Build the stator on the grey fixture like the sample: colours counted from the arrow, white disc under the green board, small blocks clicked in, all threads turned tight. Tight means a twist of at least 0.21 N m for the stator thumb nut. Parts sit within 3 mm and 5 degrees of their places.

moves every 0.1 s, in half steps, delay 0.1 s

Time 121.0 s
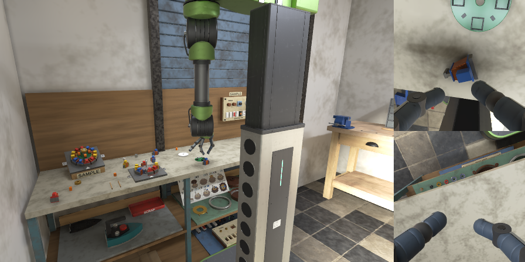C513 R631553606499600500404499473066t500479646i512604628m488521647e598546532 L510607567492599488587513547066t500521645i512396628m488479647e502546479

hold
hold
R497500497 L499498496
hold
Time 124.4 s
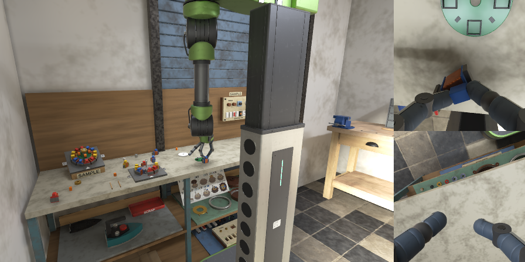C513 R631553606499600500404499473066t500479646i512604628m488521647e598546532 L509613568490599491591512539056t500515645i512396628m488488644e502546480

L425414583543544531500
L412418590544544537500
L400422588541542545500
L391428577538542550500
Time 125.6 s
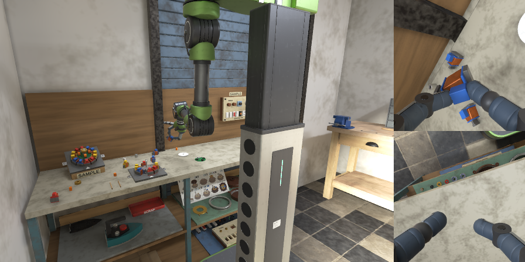C513 R630553606499600500404499473066t500479646i512604628m488521647e598546532 L453587587450566557558574466056t500515645i512396628m488488644e501546481

L376498395443580548500
L385496383439576541500
L399494372436568530500
L412492363434560521500
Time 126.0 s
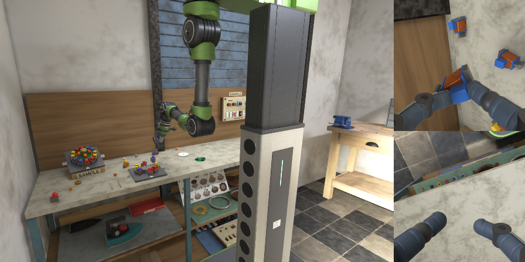C513 R630553606499600500404499473066t500479646i512604628m488521647e598546532 L432586572458569559512569428056t500515645i512396628m488488644e501546480

L433492354433552510500
L453494348432546499500
L479506345432540489500
L501520349433536479500
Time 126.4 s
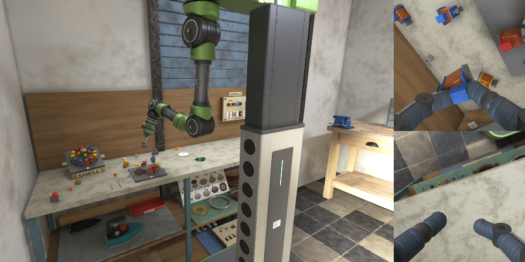C513 R630553606499600500404499473066t500479646i512604628m488521647e598546532 L420586549469585543480538410056t500515645i512396628m488488644e501546480

L525542360438536470500
L538562378446536464500
L535576414459534468500
L522578450475528478500
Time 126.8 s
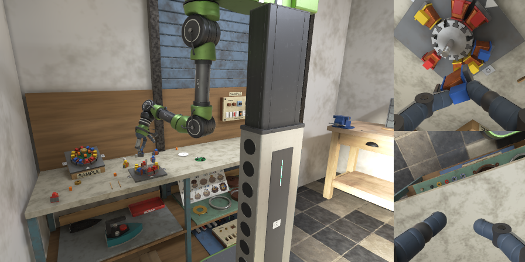C513 R630553606499600500404499473066t500479646i512604628m488521647e598546532 L422591525489598515463510408056t500515645i512396628m488488644e501546479

L510558478487520488500
hold
hold
hold
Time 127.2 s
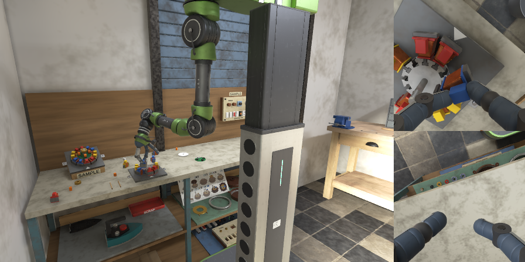C513 R630553606499600500404499473066t500479646i512604628m488521647e598546532 L425602519500600504452504412056t500515645i512396628m488488644e502546479

hold
hold
L504510501502500501500
L506520502
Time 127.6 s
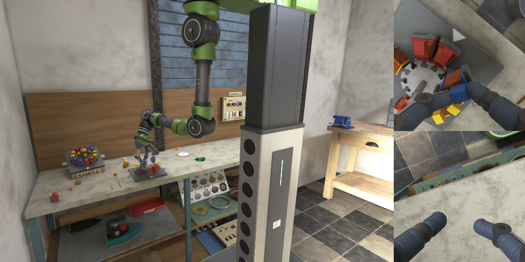C513 R630553606499600500404499473066t500479646i512604628m488521647e598546532 L425602519500600504451504413056t500515645i512396628m488488644e502546479

L506524502
L504522501
L502520501501498502500
L502518499
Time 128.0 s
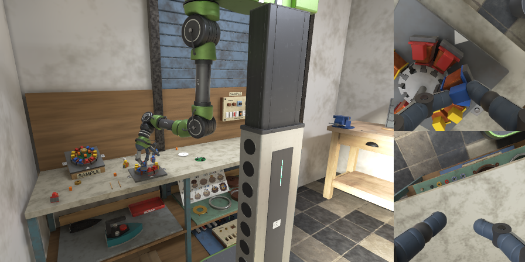C513 R630553606499600500404499473066t500479646i512604628m488521647e598546532 L426606519500600505451504413056t500515645i512396628m488488644e502546479

L501516498
L501514498500500500500
L501514498
L501514498
